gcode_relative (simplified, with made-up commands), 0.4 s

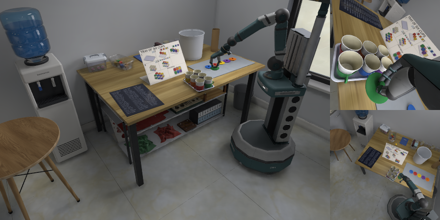R 489 -130 900, -1 -1 -100, 95 -31 -1, 8, tips 15 33 124, 21 57 126, 4 55 125. Base. Camera 919 1623 1678, 0 -83 -56, -100 3 -4

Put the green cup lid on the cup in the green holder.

G91 G1 X47.8 Y68.3 Z-5.0 A0.1 B-0.3 C9.6 S0.0
